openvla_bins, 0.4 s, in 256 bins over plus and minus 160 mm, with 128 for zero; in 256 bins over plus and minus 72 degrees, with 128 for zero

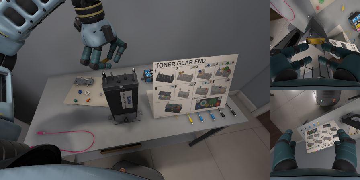R 319 -66 180, 0 61 79, -97 -20 15, 112, tips 19 -66 131, 19 66 131, -19 66 131, -19 -66 131. L -79 -75 366, 14 67 73, 60 -64 48, 27, tips 19 22 109, 19 -21 109, -19 -15 106, -19 16 106. Base. Camera 598, 0 -61 -79

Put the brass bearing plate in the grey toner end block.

128 128 128 128 128 128 255 128 128 128 128 128 128 128 128 128 128 128 128 132 148 132 128 132 135 28 128 128 128 128 128 128 128 128 128 128 128 128 128 128 128
